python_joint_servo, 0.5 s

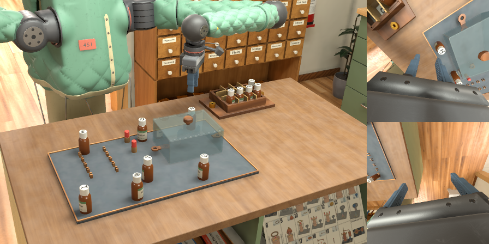R joints 0 111 10 106 112 -93 19, 598 -620 283, 0 0 -100, 0 -100 0, 110. L joints 96 50 -84 128 99 -96 -63, 590 150 152, 1 1 -100, 63 -78 0, 40. Torso joints 528. Base. Camera 1794 -727 861, -71 50 -50, 56 83 4
right.servo_j([-0.006, 1.930, 0.182, 1.856, 1.962, -1.625, 0.330])
right.gripper.move(0.110)
left.servo_j([1.678, 0.865, -1.458, 2.225, 1.726, -1.683, -1.093])
left.gripper.move(0.040)
torso.move(0.528)
base.move(0.000, 0.000, 0.000)

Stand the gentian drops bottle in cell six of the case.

right.servo_j([-0.004, 1.928, 0.180, 1.860, 1.960, -1.624, 0.333])
left.servo_j([1.674, 0.611, -1.476, 2.129, 1.703, -1.655, -0.939])
torso.move(0.530)
